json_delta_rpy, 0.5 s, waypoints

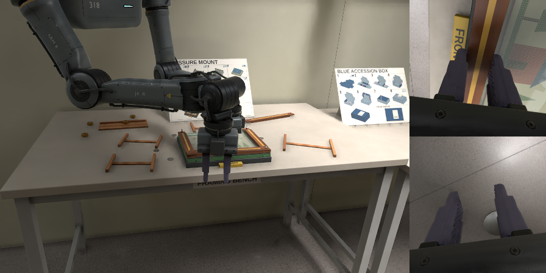R 549 -120 97, 0 0 -100, 86 50 0, 40. L 448 138 52, 1 1 -100, -71 70 0, 27. Base. Camera 903 -736 485, -50 79 -37, 84 54 3

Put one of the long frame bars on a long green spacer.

{"right": {"position": {"x": -0.1, "y": -0.1, "z": -0.1}}, "left": {"position": {"x": -0.3, "y": -0.1, "z": 1.0}, "grip": 0.00}, "base": {"forward": -0.1, "left": 0.1, "turn_left": 0.0}}
